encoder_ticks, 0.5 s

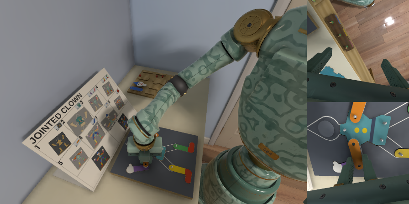R joints 38 28 -35 95 90 -133 26, 475 -227 52, 0 1 -100, -84 53 0, 20. L joints 106 32 -111 115 -114 86 -124, 412 119 177, 0 0 -100, 0 100 0, 110. Torso joints 336. Base. Camera 596 7 603, -39 -61 -69, -85 53 1
2480,2366,1654,3134,3068,535,2341,20,3259,2417,788,3356,749,3029,635,110,336,0,0,2048

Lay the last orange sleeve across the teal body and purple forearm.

2471,2358,1655,3120,3039,558,2317,18,3259,2417,788,3355,749,3029,635,110,336,0,0,2048
